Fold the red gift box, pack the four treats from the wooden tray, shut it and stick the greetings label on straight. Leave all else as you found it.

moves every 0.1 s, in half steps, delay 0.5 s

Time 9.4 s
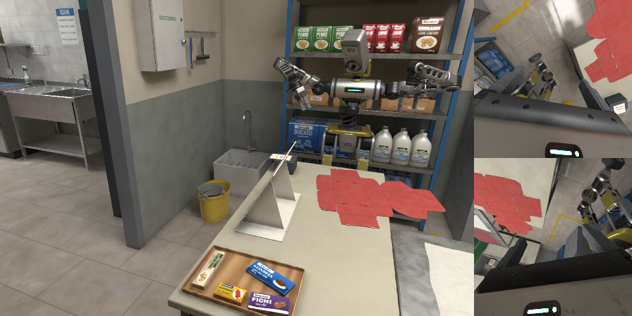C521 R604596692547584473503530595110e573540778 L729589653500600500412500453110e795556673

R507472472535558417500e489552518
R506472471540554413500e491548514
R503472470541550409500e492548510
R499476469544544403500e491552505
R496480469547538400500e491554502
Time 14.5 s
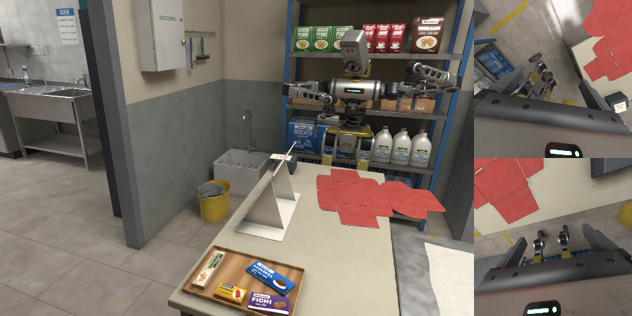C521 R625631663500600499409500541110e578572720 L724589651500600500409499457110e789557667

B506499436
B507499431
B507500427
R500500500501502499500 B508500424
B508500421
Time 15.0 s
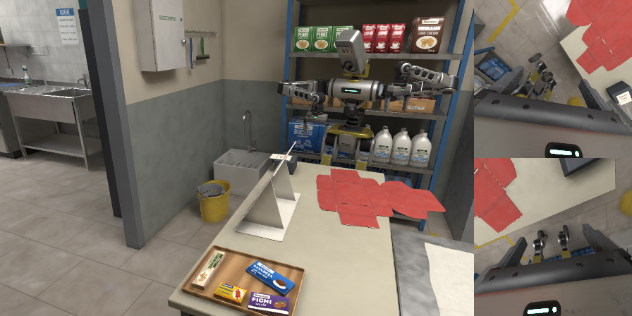C521 R611632673500600499416500554110e574572735 L707589646500600500404500471110e776557652

B508499419
R499500501 L499500501 B508499417
B508499415
B508499414
B509499414
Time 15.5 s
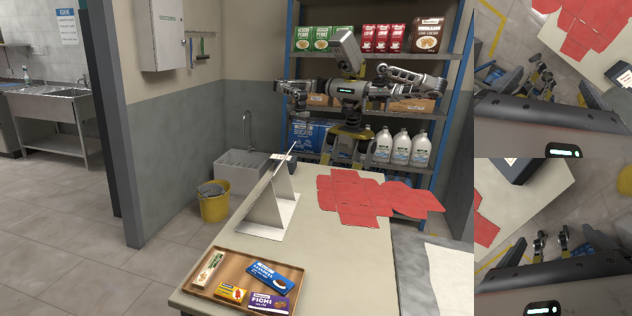C521 R591632694500600500433500575110e571572763 L677589643500600500400500497110e745557631

R500500500501500501500 B509500415
B508500417
B508499419
B508499421
B508500423
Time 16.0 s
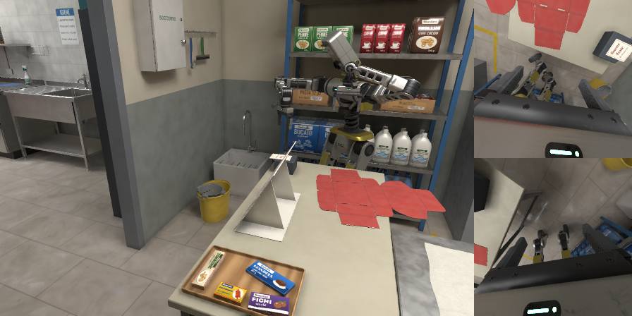C521 R575632725501600500460500592110e578572797 L641589650500600500404500528110e702556618

B507500427
R501500499 L501500499500500500500 B507499431
B506499436
L500500500 B506500441
B505500447
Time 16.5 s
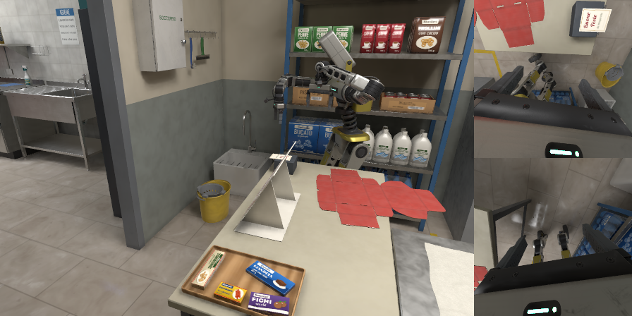C521 R570632762500600500493500600110e598572831 L607589669500600500419500558110e650556620

B505500452
B504500459
R499500499 B503500465
B503500472
B502500479
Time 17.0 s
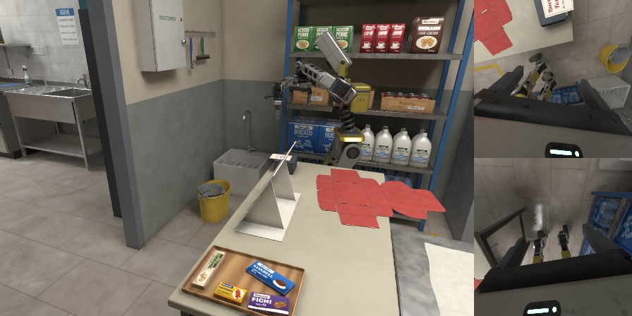C521 R574632788500600500517500599110e617572848 L588589689500600500435500576110e619556630

B501500486
R500500497500498500500 L500500497 B501500493
hold
hold
hold
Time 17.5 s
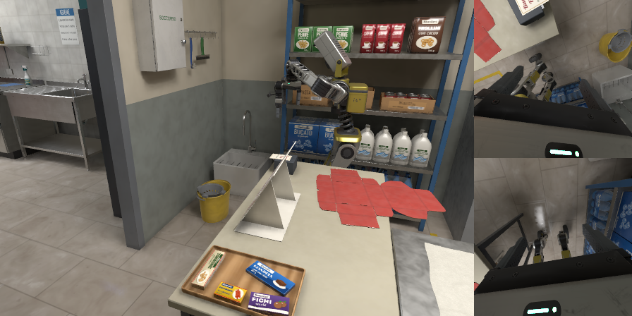C521 R578632801500600500529500596110e627572854 L580589701500600500445500584110e605557638

R501500501
hold
L500500500
hold
hold
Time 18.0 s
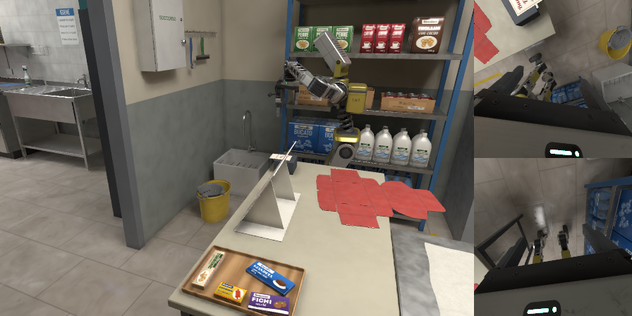C521 R579632803500600500531500595110e629572855 L578589704500600500448500585110e602557640

B501500500
B506500500
B514500500
B524500500
B533500500
B541500500
B548500500
B555500500
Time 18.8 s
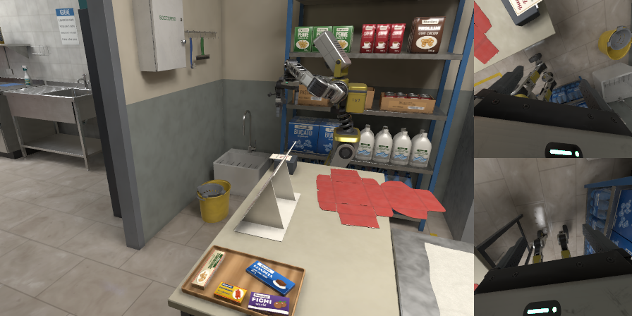C521 R579632804500600500531500595110e628572855 L578589704500600500448500585110e601557640

B560500500
B564500500
B567500499
B570500499
B571500500
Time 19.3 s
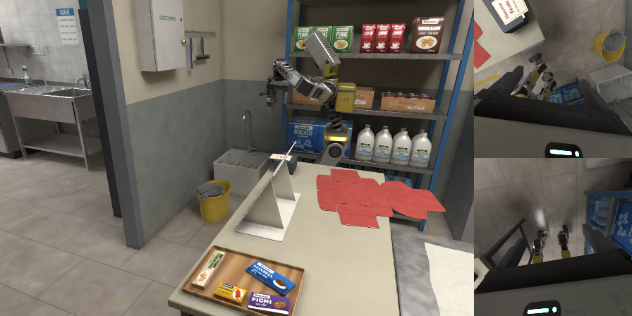C521 R561632809500600500531500595110e611572861 L560589710500600500448500585110e584557646

B571500500
B569500500
B566500500
B562500500
B557500500
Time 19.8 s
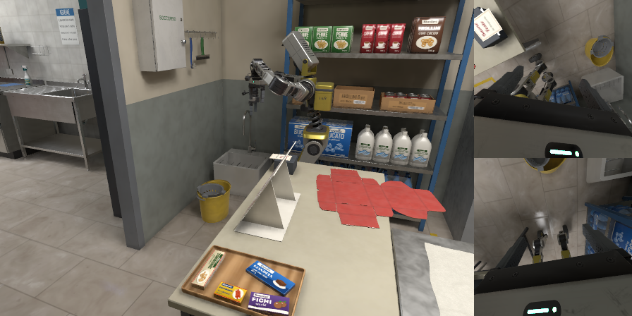C521 R528632820500600500531500595110e578572872 L527589721500600500448500585110e551557657

B551500500
B544500500
B537500500
B528500500
B519500500
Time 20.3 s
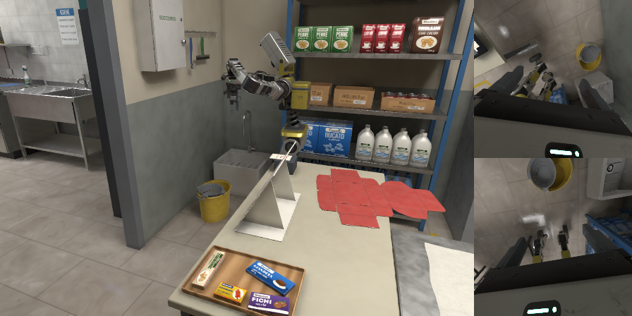C521 R493632832500600500531500595110e543572884 L492589732500600500448500585110e516557668

B510500500
hold
hold
hold
hold
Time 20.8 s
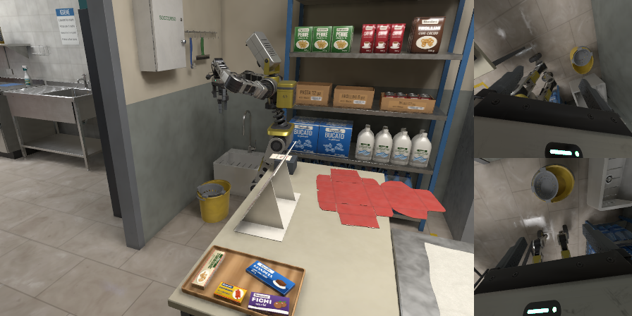C521 R472632839500600500531500595110e522572891 L470589739500600500448500585110e495557675

hold
B500500503
B500500512
B500500525
B500500538
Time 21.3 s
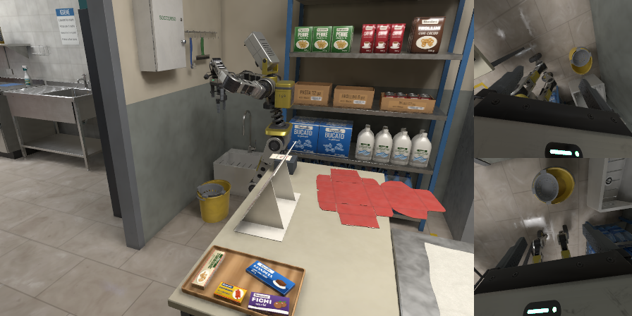C521 R470632840500600500531500595110e520572891 L469589740500600500448500585110e492557676

R500500497 L500500497 B500500549
R500500497 B500500559
L501500499 B500500567
R499500499 B500500572
B500500576
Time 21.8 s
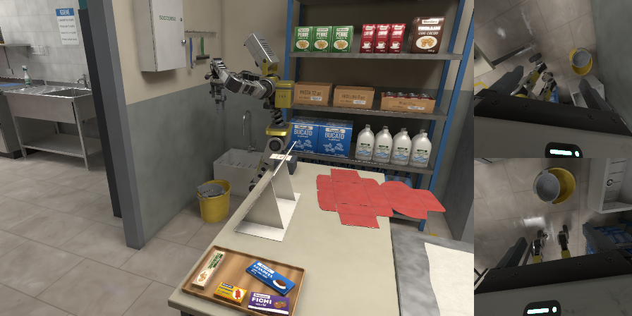C521 R468632836500600500528500596110e516572890 L470589737500600500445500583110e496557673

B500500577
B500500576
B500500571
L500500500 B500500565
B500500557
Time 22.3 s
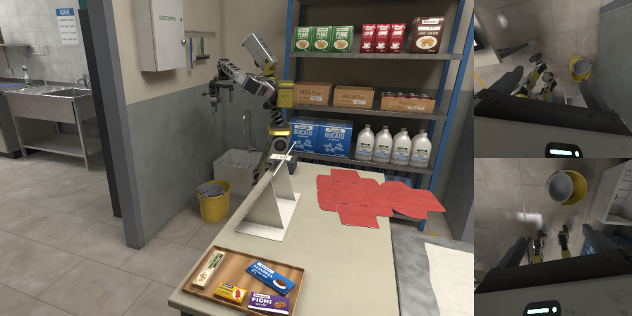C521 R458632813500600500506500600110e493572875 L483589716500600500428500569110e522557660

B500500548
B500500536
L499500501 B500500523
R500500503 B500500510
L497500503 B502500503
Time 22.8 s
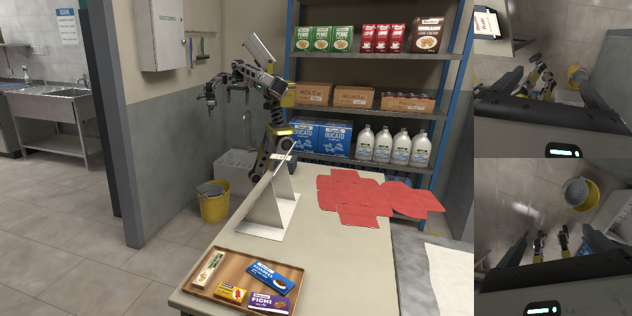C521 R454632780500600500476500597110e468572848 L505589694500600500411500545110e562557652

L499500501 B506500504
B511500508
B517500512
B522500515
B526500518
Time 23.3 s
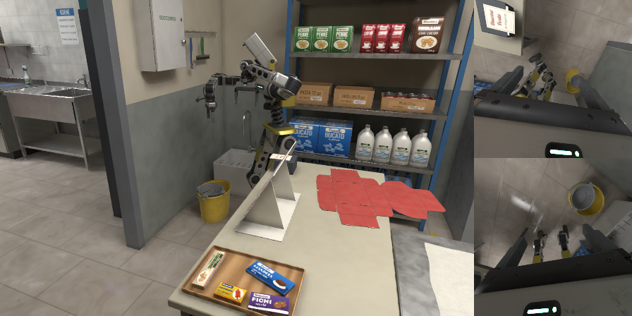C521 R455632769500600500467500594110e463572840 L514589689500600500407500536110e572557652

B530501522
B535501525
B539501528
B543501531
L500500500 B547502534
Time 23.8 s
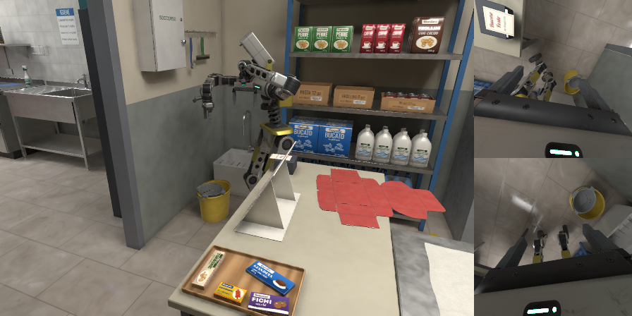C521 R449632763500600500464500593110e455572835 L510589685500600500406500533110e569557650

B551502537
B555502539
B558502541
B561502543
B564503546
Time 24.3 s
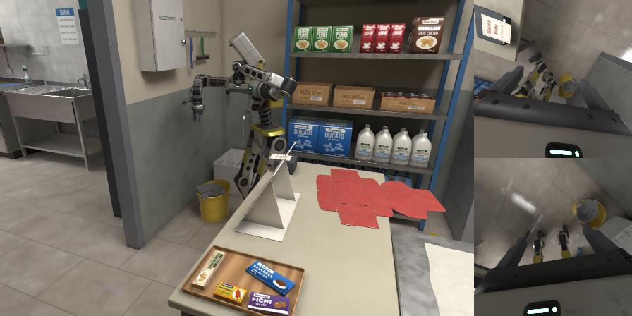C521 R433632745500600500455500589110e432572817 L502589673500600500403500524110e564557644

B567503548
R500500497 B569503549
B571503550
B572503552
L501500499 B574504553
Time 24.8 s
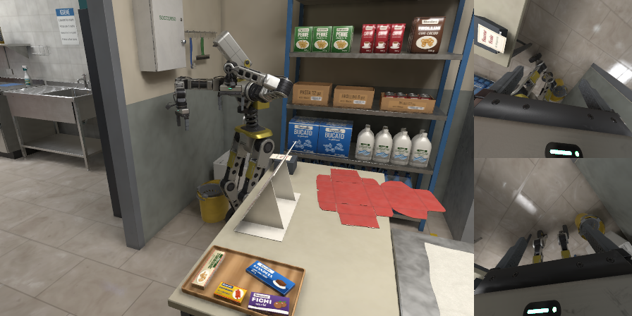C521 R412632714500600500443500582110e401572785 L491589653500600500400500509110e557557634

B575504553
B576504554
B576504554
B576504554
B575504554
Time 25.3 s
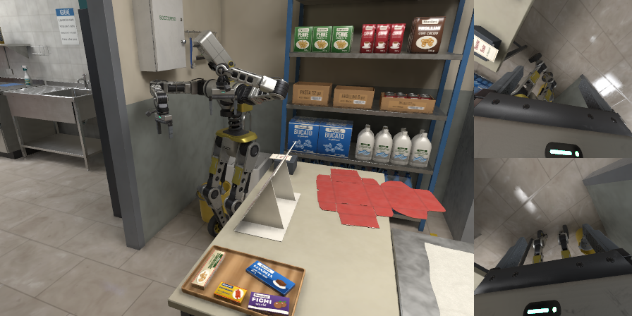C521 R394632671500600500428500570110e369572738 L482589626500600500400500491110e551557619

B575503554
B574503554
B573503553
B572504551
B571504550
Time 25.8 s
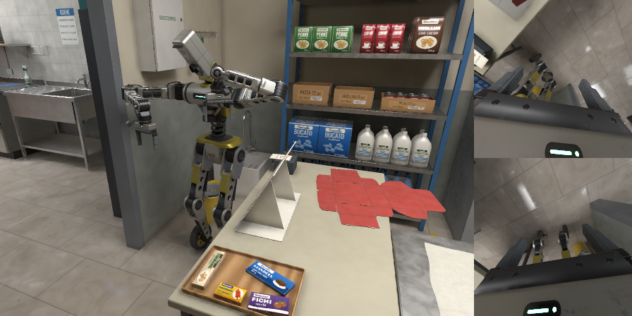C521 R382632616500600500415500552110e342572671 L478589592500600500405500469110e546557599

B568503549
B565502547
B563502544
B560503542
B557503541
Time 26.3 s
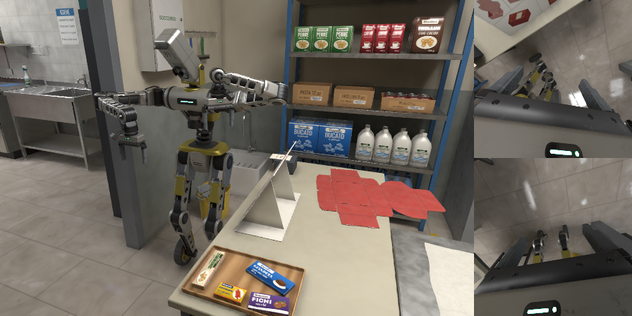C521 R382632572500600500407500536110e333572624 L481589565500600500412500453110e546557585

B553502539
B550501536
R499500501 B546501532
B542501530
B537501527
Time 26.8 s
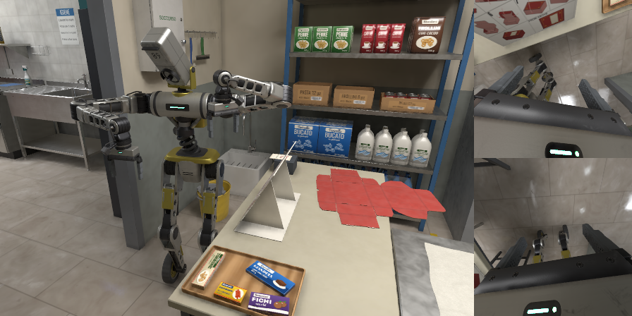C521 R389632529500600500402500520110e332572572 L487589539500600500421500438110e549557571

B533501524
B529500520
L500500500 B524500517
R499500501 L499500499 B519500514
B514500510
